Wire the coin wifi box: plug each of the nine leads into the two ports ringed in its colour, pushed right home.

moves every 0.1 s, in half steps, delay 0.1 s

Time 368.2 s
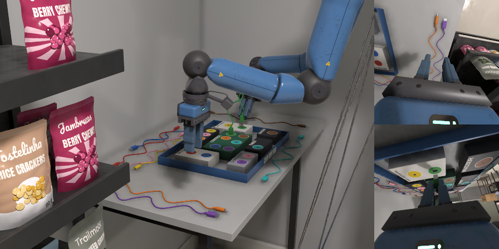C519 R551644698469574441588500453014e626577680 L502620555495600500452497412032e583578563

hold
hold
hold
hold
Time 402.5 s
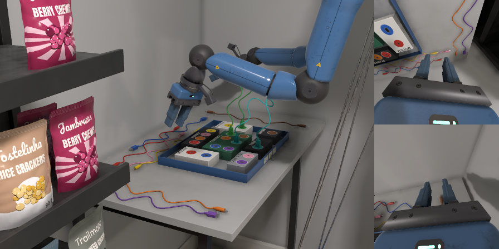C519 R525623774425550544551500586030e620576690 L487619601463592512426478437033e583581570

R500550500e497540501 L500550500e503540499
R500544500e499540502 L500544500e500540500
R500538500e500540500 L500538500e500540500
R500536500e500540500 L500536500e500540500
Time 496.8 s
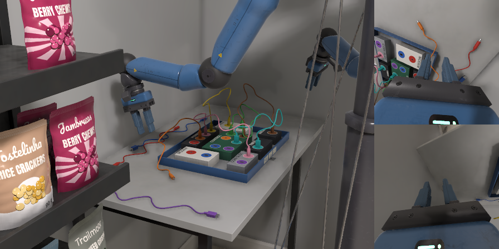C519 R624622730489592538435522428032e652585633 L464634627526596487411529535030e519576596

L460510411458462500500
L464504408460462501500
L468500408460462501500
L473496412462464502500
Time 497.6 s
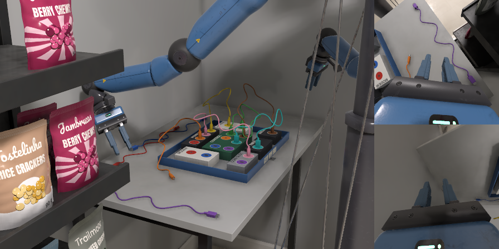C519 R624622730489592538435522428032e652585633 L450635588543578455411528464030e497562593

hold
hold
hold
L500500500
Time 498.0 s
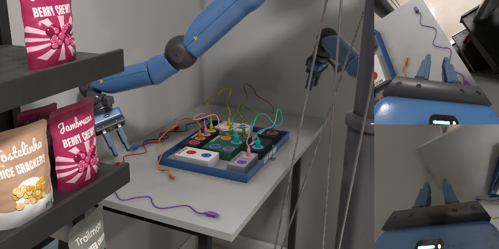C519 R624622730489592538435522428032e652585633 L449635585545576453413526459030e494560593

hold
L508504506497500501500
L524514520494500504500
L543526536489502508500
L560536546486504511500
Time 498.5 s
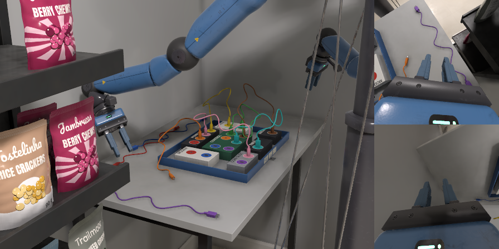C519 R624622730489592538435522428032e652585633 L452636587544575451412524459030e497562594

L574542550484504510500
L583544550482502509500
L581544549482502509500
L572542549484502510500
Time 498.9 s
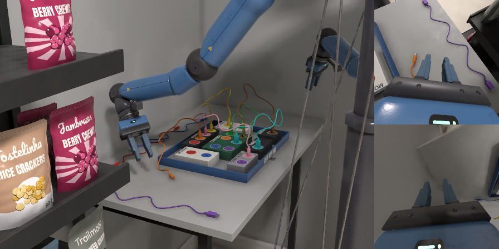C519 R624622730489592538435522428032e652585633 L465644596537573442410513459030e511571599

L558536545487502509500
L545528532490502506500
L529518518494500504500
L513508506
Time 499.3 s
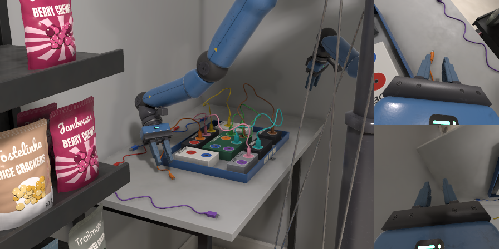C519 R624622730489592538435522428032e652585633 L481654607530567432408501460030e518572605

hold
hold
hold
L503506493
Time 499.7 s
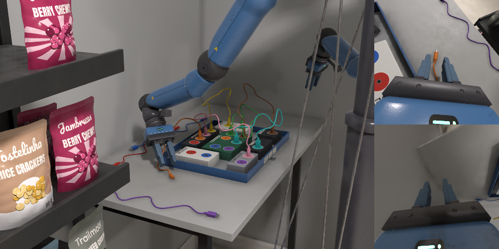C519 R624622730489592538435522428032e652585633 L483655608530567432408500460030e518572606

L508514484
L510520478
L510524478
L507522486
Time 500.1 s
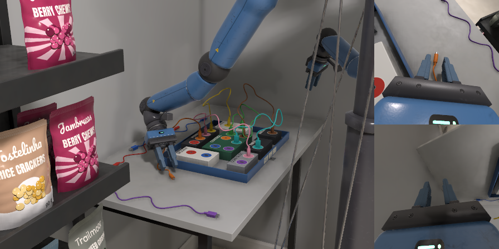C519 R624622730489592538435522428032e652585633 L484657605530567432409500460030e519573605

L503516495
L501510498
L500506500
hold
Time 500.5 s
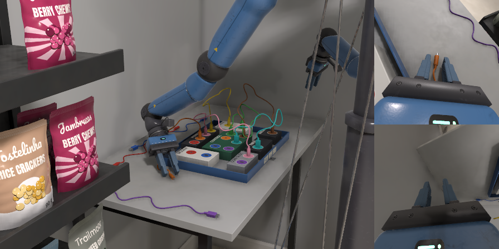C519 R624622730489592538435522428032e652585633 L485661603530567432409500460030e517572605

hold
L500500500
hold
hold
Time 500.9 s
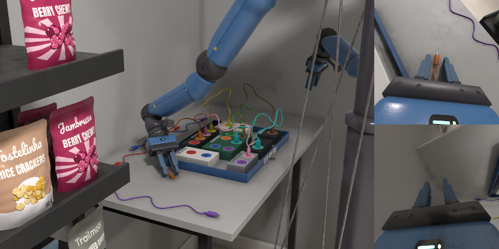C519 R624622730489592538435522428032e652585633 L485662603530567432409500460030e517572606

L500502500
L501504498500500500470
hold
hold
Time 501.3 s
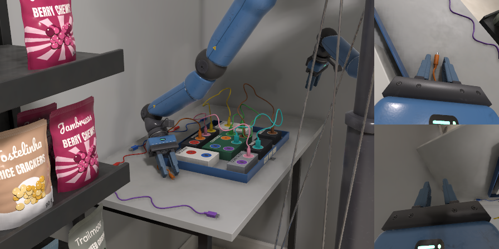C519 R624622730489592538435522428032e652585633 L485662603530567432409500460030e516571606

hold
hold
hold
hold
hold
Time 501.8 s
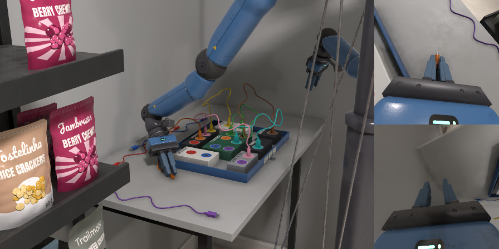C519 R624622730489592538435522428032e652585633 L485662603530567432409500459011e516571606

L496488498501502498500
L493470501500508496500
L483450518501520485500
L470434541502534477500
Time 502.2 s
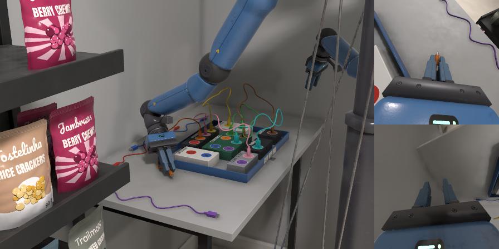C519 R624622730489592538435522427032e652585633 L484658603529566431407503464011e519574604

L460436572508536484500
L459446596513534495500
L466450610520530500500
L475452614522526501500
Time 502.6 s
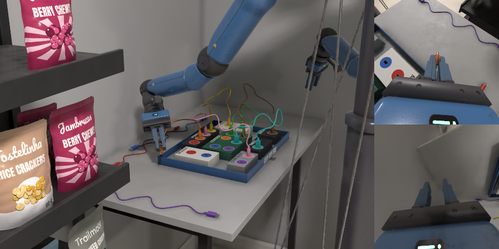C519 R624622730489592538435522428032e652585633 L476646618518568429402514488011e518570611

L485450612522526504500
L491448613523526507500
L500446613526524506500
L507442612528524506500
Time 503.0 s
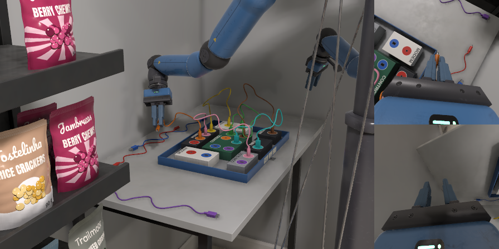C519 R624622730489592538435522428032e652585633 L472633647500581442401510513011e520566620

L515440609530526507500
L527440603532528506500
L543440596535530505500
L563442587539532503500
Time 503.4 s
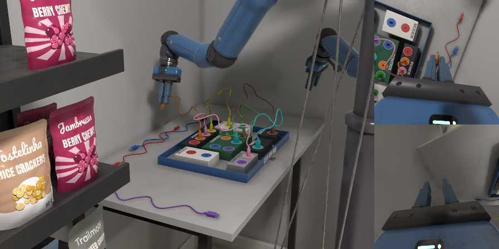C519 R624622730489592538435522428032e652585633 L476621668488591461405501532011e526567624

L580444569541534497500
L593448552544536492500
L598452531542538486500
L596458512539540483500
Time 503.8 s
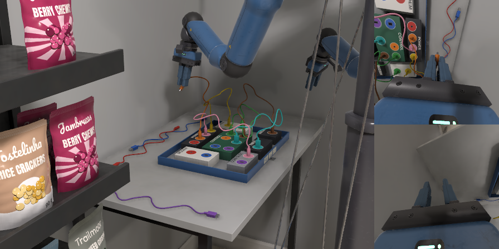C519 R624622730489592538435522428032e652585633 L496607686484599500419487557011e536573619

L591468494537542478500
L588480482532542471500
L581506469521544466500
L572536461513544464500
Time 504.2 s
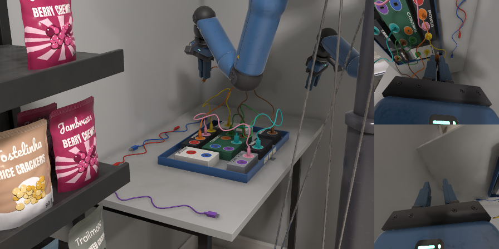C519 R624622730489592538435522428032e652585633 L516600684506596527438482576011e543581605

L556572456503542461500
L543600456497540459500
L529612461499536460500
L520614463502532463500
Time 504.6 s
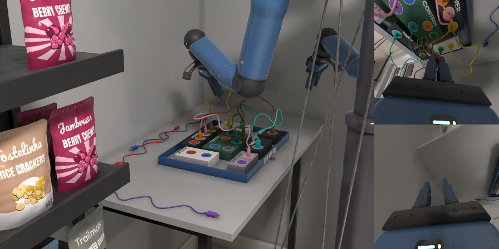C519 R624622730489592538435522428032e652585633 L528618674543588522462496592011e544584596

L514608467504526469500
L513596473505518476500
L508574484502510486500
L503552495
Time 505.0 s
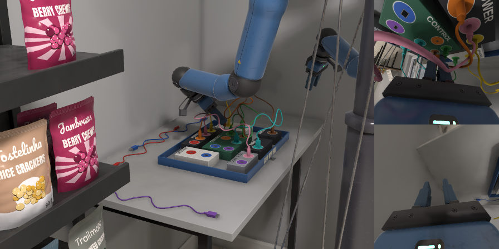C519 R624622730489592538435522428032e652585633 L531639668564576515478500597011e541583596

L499526497
hold
L500500500
hold
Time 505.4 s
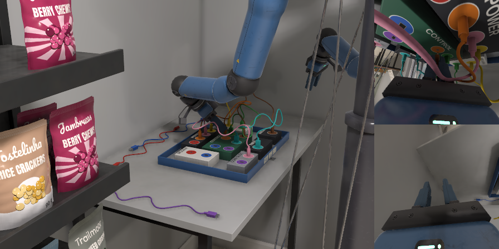C519 R624622730489592538435522428032e652585633 L531646668565574514479500598011e540582598

L500500500
L502506501
L504512502
L504512500
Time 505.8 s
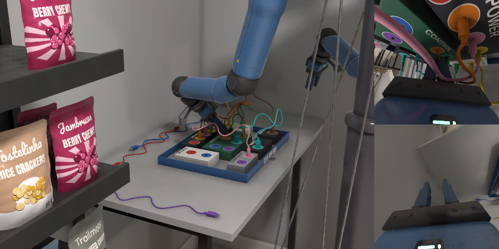C519 R624622730489592538435522428032e652585633 L532647668565575514479500598011e540582598

L501512498
L500512500
L498512499499500502500
L498510499
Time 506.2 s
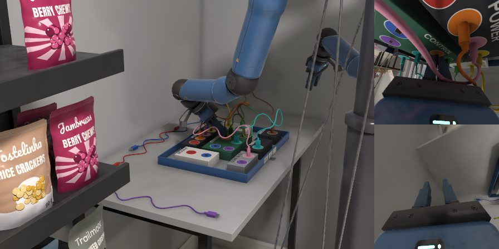C519 R624622730489592538435522428032e652585633 L532649668566574514479500598011e539582599

hold
hold
L498514499
L498520499498500504500
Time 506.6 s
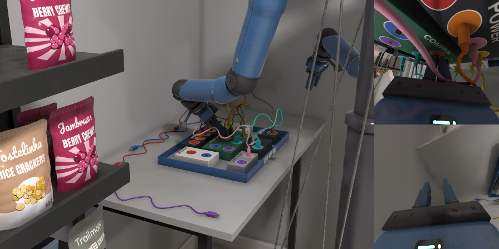C519 R624622730489592538435522428032e652585633 L532650668565574514479500598011e539582599

L498520499
L496522498
hold
L498520499
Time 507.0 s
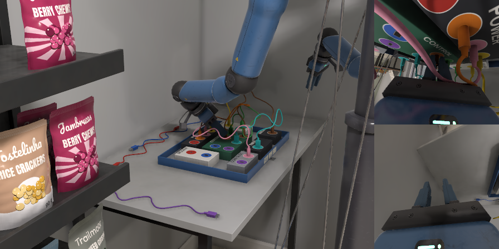C519 R625622730489592538435522428032e652585633 L532650668566574514480499598011e538581600

L498512499
L498504499
L500500500
L500496500499500502500
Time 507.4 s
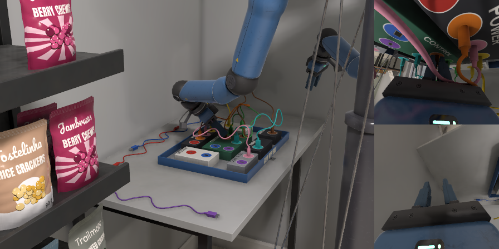C519 R624622730489592538435522428032e652585633 L532650668565575513479500598011e539582599

hold
hold
L498500499
L497502501500500500514
hold
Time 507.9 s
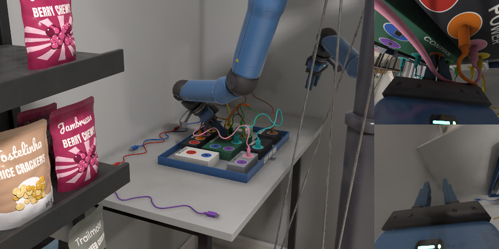C519 R624622730489592538435522428032e652585633 L532650668565575513480500598011e539582599

hold
hold
hold
hold
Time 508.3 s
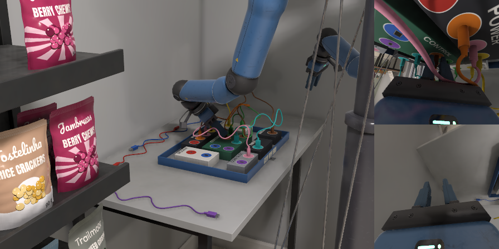C519 R624622730489592538435522428032e652585633 L532651668565575513479501598023e539582599

R504498500 L501498498
R529498505500506500500 L495486497498500508500
R555500510500514500500 L486474496496500518500
R575502513500520500500 L482470496493500530500
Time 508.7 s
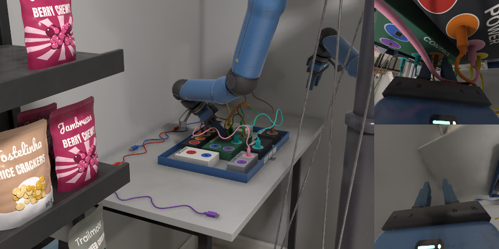C519 R626622731490592538433522429032e652585633 L531650668563577513479500598025e540582599

R585500516498522499500 L480466495493500539500
R575500513498518499500 L475442488495494535500
R557500509500514500500 L466416479500486529500
R531498506 L461402471508478515500
